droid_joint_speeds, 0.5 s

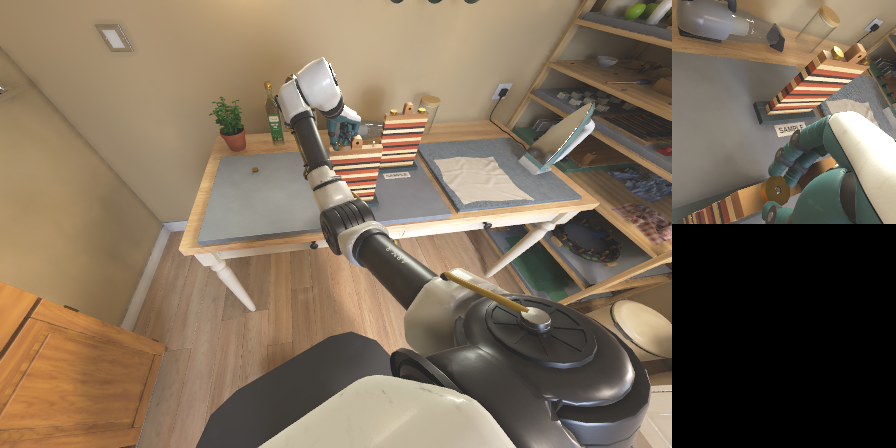R joints 60 3 69 -31 -104 48, 618 -351 292, 0 0 -100, 43 -90 0, 19, tips 15 30 124, 24 64 125, 6 63 125, -10 42 57, -22 41 51. Torso joints 340. Base. Head -29 49. Camera 82 -40 666, 55 -31 -78, -48 -88 2

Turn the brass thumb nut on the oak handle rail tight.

[-0.20, 0.42, 0.55, 1.43, 0.14, -1.47, 0.71, -0.001, -0.019, 0.003, 0.000, 0.014, 0.002, 0.001, 0.013, 0.002, 0.002, 0.000, 0.000, 0.000, 0.000, 0.000, 0.000, 0.000, 0.000, 0.000, 0.00, 0.00]
